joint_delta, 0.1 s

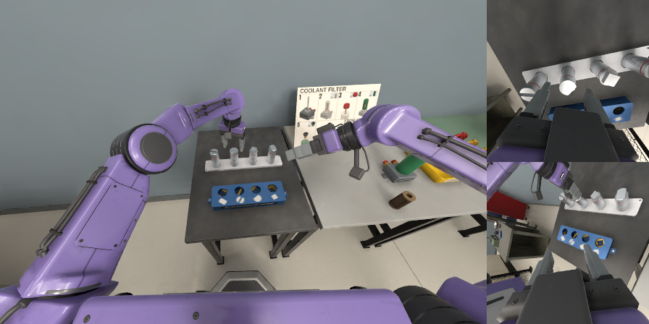R joints 126 79 67 125 -37 -64 31, 442 -163 283, 23 69 -68, 51 -68 -52, 60. L joints 108 -9 35 40 -5 -88 38, 636 30 131, 0 0 -100, -31 -95 0, 66. Torso joints 776. Camera 126 -2 637, 64 -1 -77, -2 -100 0

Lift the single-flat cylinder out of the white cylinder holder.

R500500500500500499501500 L497500498504497509498500
